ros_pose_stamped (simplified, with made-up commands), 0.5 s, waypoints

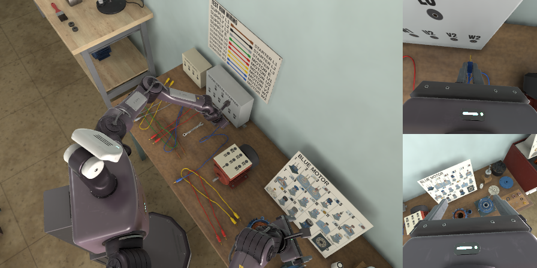R 592 -271 526, 68 0 -73, 0 -100 0, 110. L 602 445 83, 44 17 -88, 37 -93 0, 11. Base. Camera 251 -364 1520, 13 47 -87, 96 -26 0
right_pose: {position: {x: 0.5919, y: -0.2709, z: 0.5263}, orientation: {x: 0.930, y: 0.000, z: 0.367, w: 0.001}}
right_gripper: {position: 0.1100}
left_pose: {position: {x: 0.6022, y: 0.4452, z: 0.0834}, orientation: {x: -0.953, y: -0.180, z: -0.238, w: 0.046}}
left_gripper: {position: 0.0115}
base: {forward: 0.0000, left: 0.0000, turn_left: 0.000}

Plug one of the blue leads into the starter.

right_pose: {position: {x: 0.5923, y: -0.2709, z: 0.5261}, orientation: {x: 0.930, y: 0.000, z: 0.367, w: 0.001}}
left_pose: {position: {x: 0.6199, y: 0.4493, z: 0.0842}, orientation: {x: -0.949, y: -0.176, z: -0.258, w: 0.050}}
left_gripper: {position: 0.0000}
